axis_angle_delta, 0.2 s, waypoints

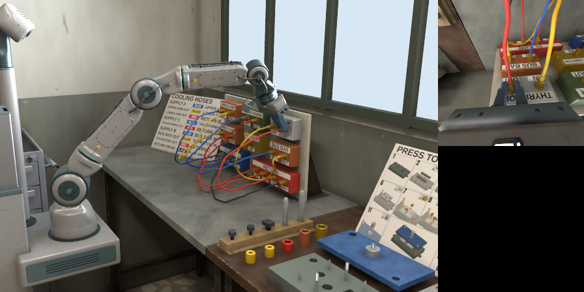R 724 -227 266, 51 1 -86, 0 100 1, 15. Base. Camera -265 -1460 611, 50 83 -25, 86 -51 0

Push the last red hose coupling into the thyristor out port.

position: 0.6 0.0 0.0; rotation: -0.18 -0.98 -0.11 1.3; gripper: 0.0
base: 0.0 0.0 0.0
